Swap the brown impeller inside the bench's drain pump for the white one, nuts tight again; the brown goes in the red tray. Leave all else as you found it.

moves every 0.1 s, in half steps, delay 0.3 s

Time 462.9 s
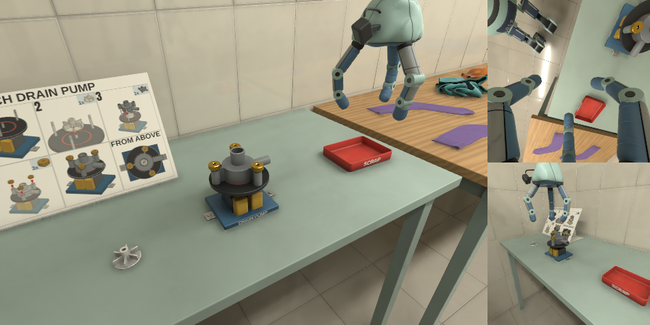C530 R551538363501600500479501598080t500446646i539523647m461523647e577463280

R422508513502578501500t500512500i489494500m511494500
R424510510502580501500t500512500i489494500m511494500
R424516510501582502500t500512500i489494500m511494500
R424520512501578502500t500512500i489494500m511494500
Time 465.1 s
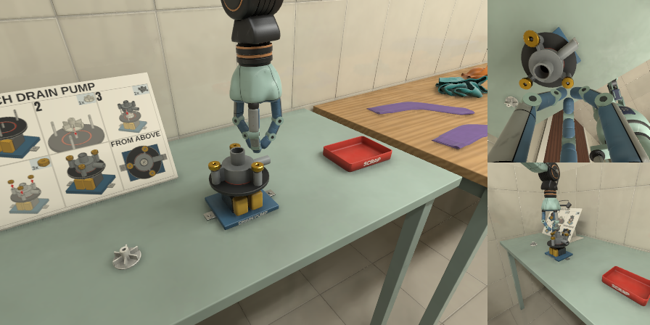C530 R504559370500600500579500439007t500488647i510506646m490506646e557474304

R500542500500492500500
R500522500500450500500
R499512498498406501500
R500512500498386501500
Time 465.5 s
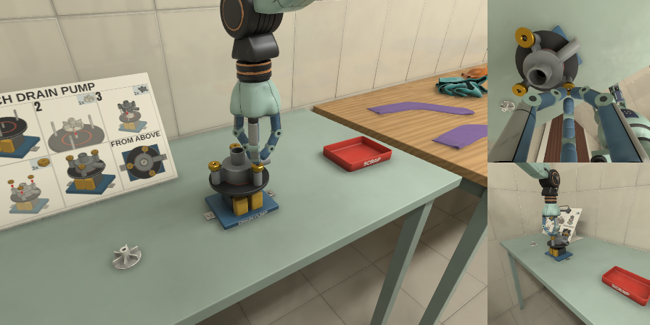C530 R503568370500600500579500439007t500488647i510506646m490506646e555476306

R500512500498382501500i501501501m499502501
R499512498498378501500m499503502
R499512498498380501500i501501502
R499512498498380499500m499503502
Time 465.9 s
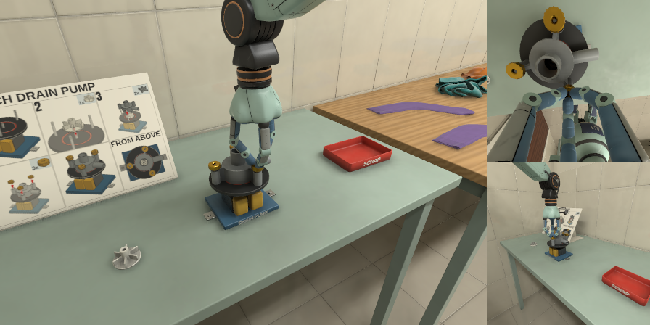C530 R503568370500600501600500503007t500488647i510506646m490504646e555476306

R500512500498380499500i501501502
R500512500498378501500i502501502m499504502
R499514498498380501500m499504502
R499514498498380499500
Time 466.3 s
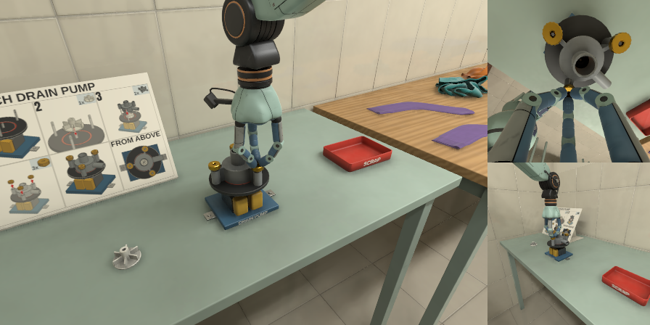C530 R503568370500600501560499580007t500488647i510506646m490505646e555476306

R500514500498378499500
R500514500498380499500m498504502
R500514500498380499500i503501502m498505502
R499514498498380499500
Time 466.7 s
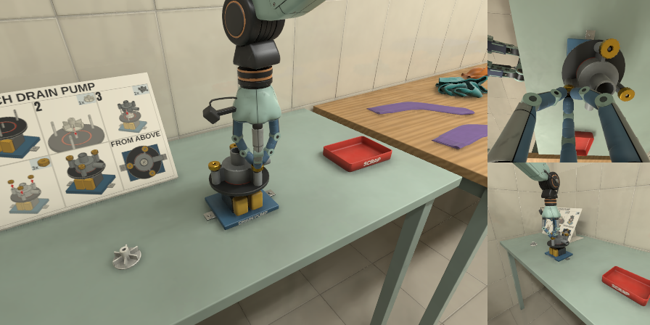C530 R503568370499600501475499597007t500488647i509506646m490505646e556476306

R499514498498380499500i504501502
R500512500498380499500
R500512500498378499500m498506503
R499512498499380498500i504501503
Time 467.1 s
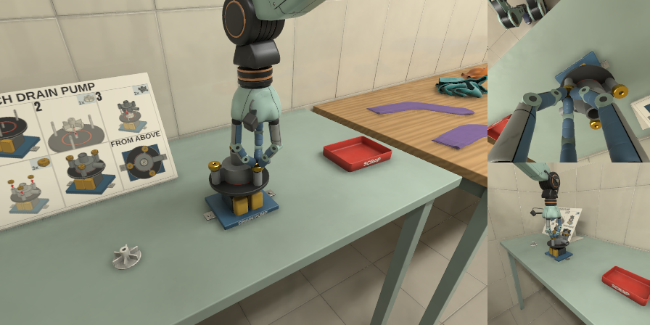C530 R503568370499600501409499541007t500488647i509506646m490505646e556476306

R499512498499382498500
R499514498498380499500i505501503
R500514500498378499500
R500514500499382498500m498507503
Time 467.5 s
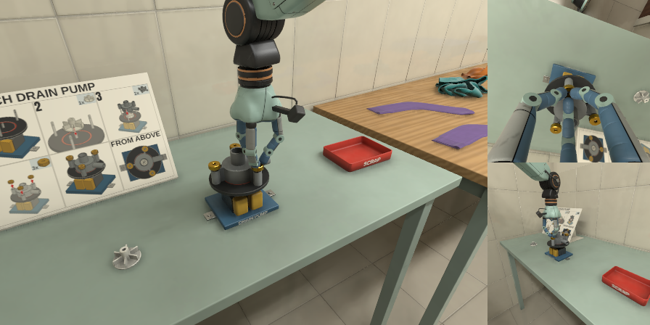C530 R503568370499600501411500454006t500488647i509506646m490505646e555476306

R499514498500380500500
R499514498498380501500m497508503
R500512500498386499500i505502503
R500504500499430498500i506502502m496508502
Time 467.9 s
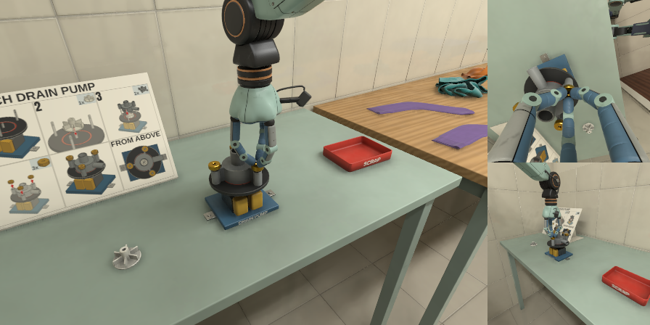C530 R503568370500600501480500402006t500488647i510506647m490505646e555476306

R499496498500484500500m496508502
R502494499500546500500
R502496499500594500500i502501501m500498500
R500498500502614499500i497499499m502494499
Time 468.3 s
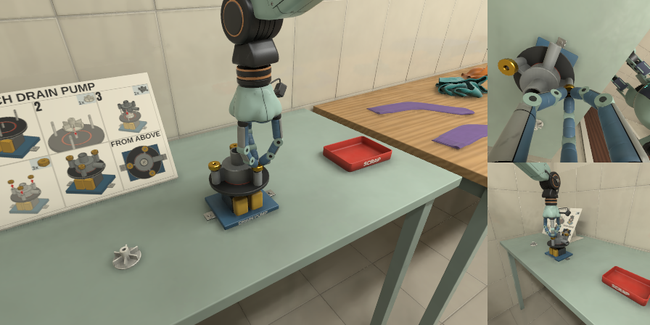C530 R503568370500600500543500410009t500488647i511506647m490509647e555476306

R500500500502618499500i496499498m502494498
R500500500500620500500i496499498
R500500500500618500500
R500500500500618500500
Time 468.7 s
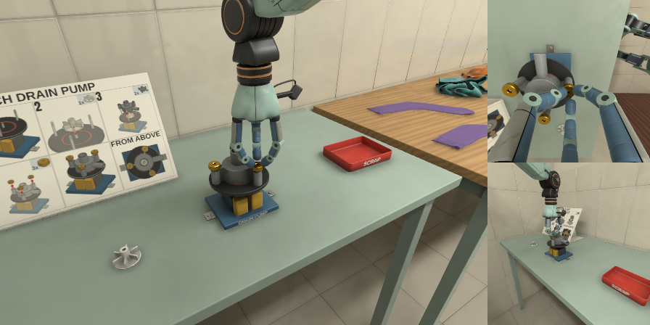C530 R503567370500600500487500401013t500488647i515507648m488510648e556476306

R500500500500620500500
R500500500499618498500
R500500500501618498500
R500500500502620499500
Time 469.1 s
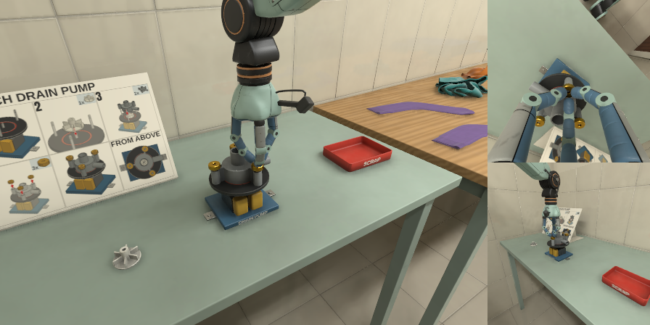C530 R503567370499600500409499458008t500488647i511506647m490506646e556476306

R500500500501618502500
R500500500500618500500
R500500500500618500500
R500500500502618499500
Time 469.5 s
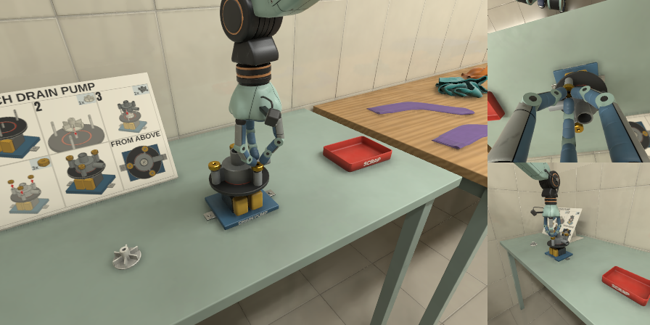C530 R503567370500600500411500546008t500488647i511506647m489506646e556476306

R500500500502618499500
R500500500500620500500
R500500500500618500500
R500500500502618499500
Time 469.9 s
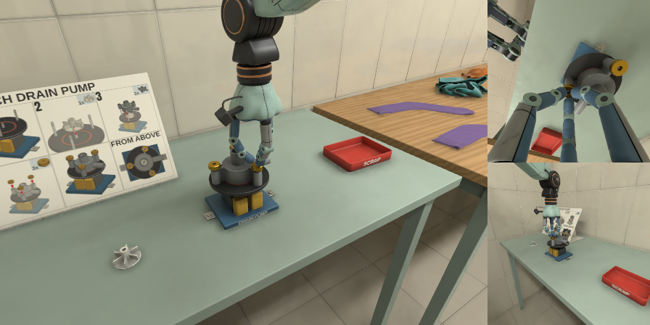C530 R503567370500600500480500598008t500488647i511506647m489506646e556476306

R500500500502618499500
R500500500500620500500
R500500500500620500500
R500500500502620499500
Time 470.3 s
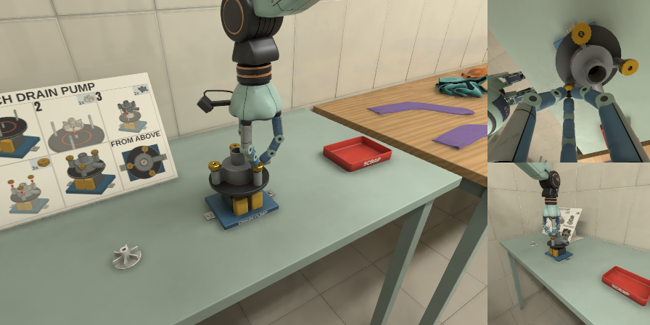C530 R503567370500600500564500577008t500488647i511506647m489506646e555476306

R500500500502616499500
R500500500502618499500
R500500500500610500500
R500500500500570500500
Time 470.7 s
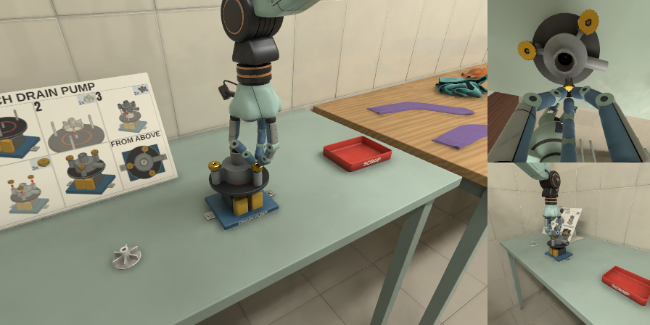C530 R503567370500600500600500498008t500488647i511506647m489506646e556476306

hold
R500500500500504500500
hold
hold
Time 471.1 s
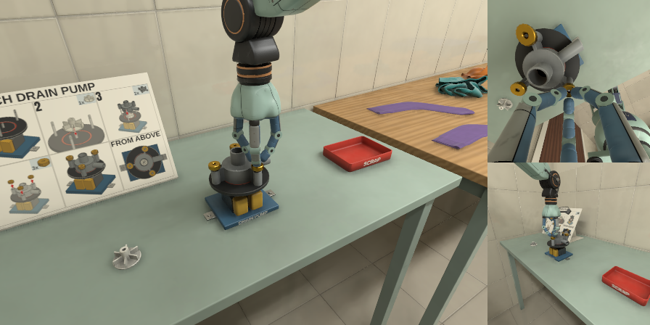C530 R503567370500600500579500439008t500488647i511506647m489506646e556476306

R500512500
R500520500500492500500
R500514500500450500500
R500514500500406500500
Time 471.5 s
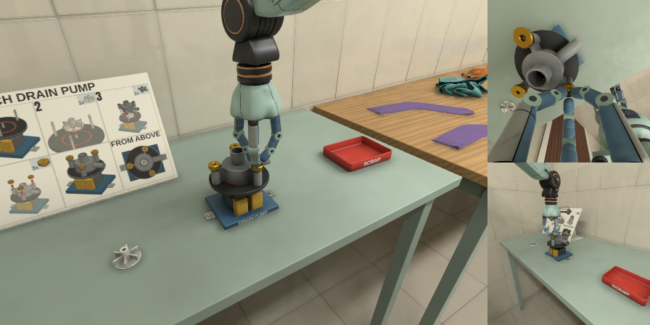C530 R503567370500600500579500438008t500488647i511506647m489506646e555476306

R498514501500386500500
R498514501498380501500m501501501
R498512501498378499500i501500502
R498512501498378499500m501501502
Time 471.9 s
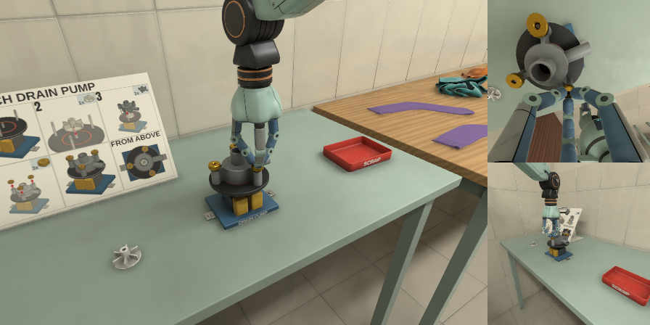C530 R503568370500600500598500480008t500488647i510506646m489505646e555476306

R498514501498380501500
R500514500498378501500
R498514499498378501500m501502501
R498514499498380501500
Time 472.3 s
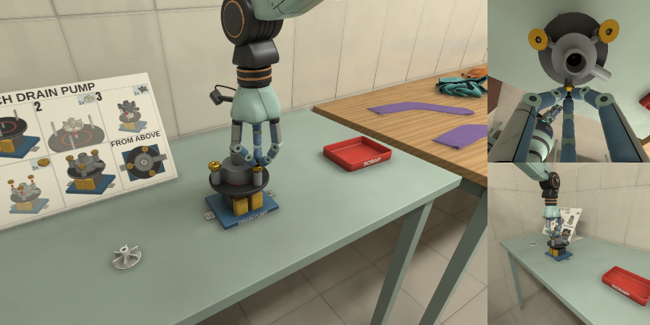C530 R503568370500600500577500564007t500488647i510506646m489505646e555476306

R498514499498382501500m501503501
R498514499498380499500i502500501
R498514499498380499500
R499514498496378499500m501503501
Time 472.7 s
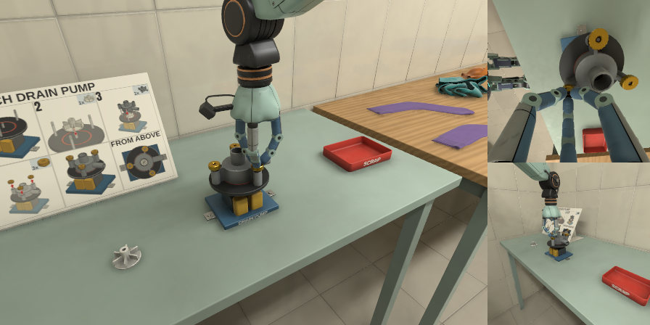C530 R504568370500600501496499600007t500488647i510506647m490505647e556476306

R499514498496378499500
R499514498498380499500m500504501
R499514498498380499500
R499514498498380499500
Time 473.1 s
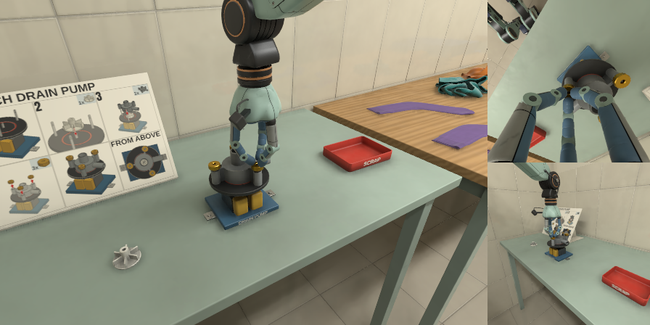C530 R503568370500600501420499560007t500488647i510506647m490505647e555476306

R499514498498378499500
R499514498498380499500
R499514498498378499500i503499502
R501514498498380501500
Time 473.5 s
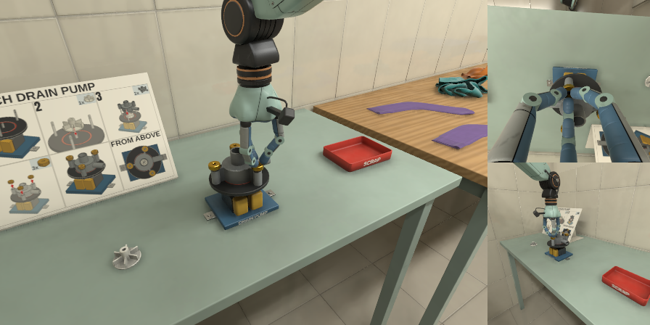C530 R503568370500600501401500486007t500488647i510506646m490505647e555476306

R502514499498380501500m500505501
R502514499499380498500
R500514500499380498500i503500502
R500512500500388500500
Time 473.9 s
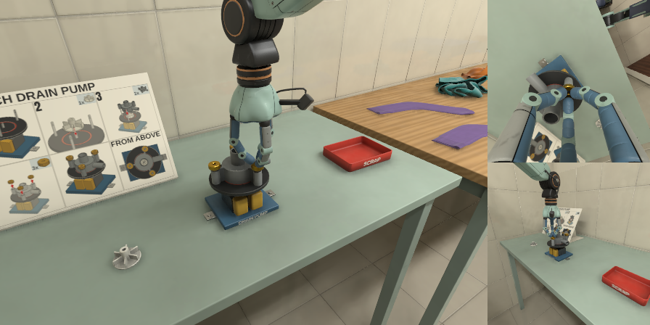C530 R503568370499600500459500409007t500488647i510505646m490505646e555476306

R500504500500430500500
R500496500500482500500i504500502
R499494502500544500500
R501496502500594500500i502501500m499498500
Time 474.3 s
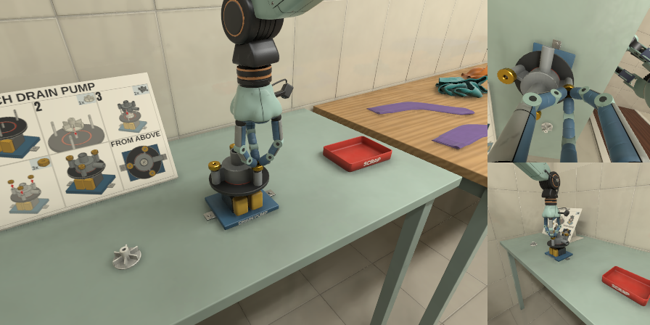C530 R503568370500600500534500406007t500488647i510506646m490506646e555476306

R500500500500614500500i499501499m500497500
R500500500502618499500i498500499
R500500500502618499500i498500499
R499500498500618500500m500499499
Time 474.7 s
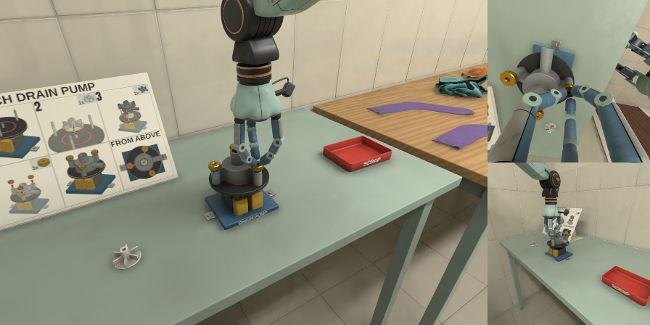C530 R503567370500600500498500400010t500488647i513506648m490509647e556476306

R500500500500618500500
R500500500500618500500
R500500500500618500500
R500500500500618500500
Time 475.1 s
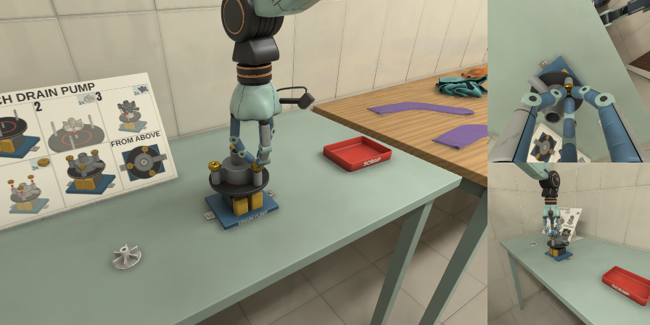C530 R503567370500600500420500439008t500488647i511506647m490507647e556476306

R500500500500620500500
R500500500499618498500
R500500500499616498500
R500500500502620499500
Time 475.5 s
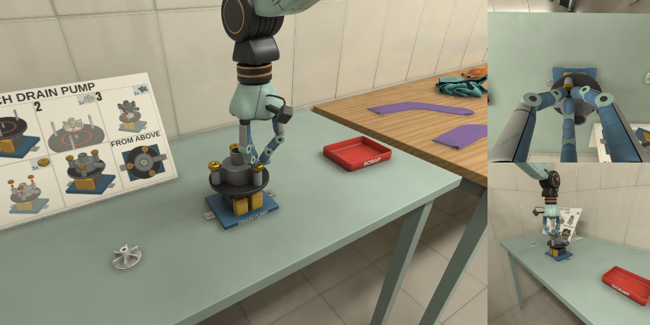C530 R503567370499600500403499525008t500488647i511506647m490506646e556476306

R500500500502620499500
R500500500502620499500
R500500500502620499500
R500500500500618500500
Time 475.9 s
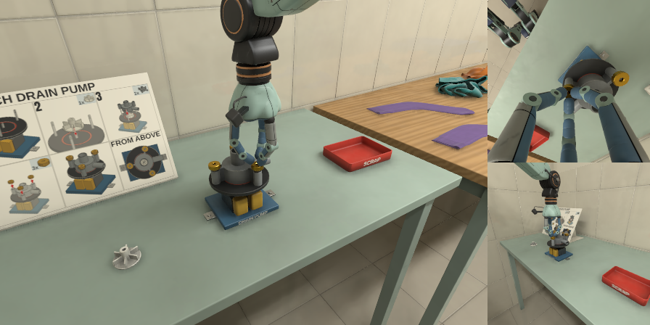C530 R503567370500600500448500586008t500488647i511506647m490506646e555476306

R500500500500618500500
R500500500502618499500
R500500500502620499500
R500500500502620499500
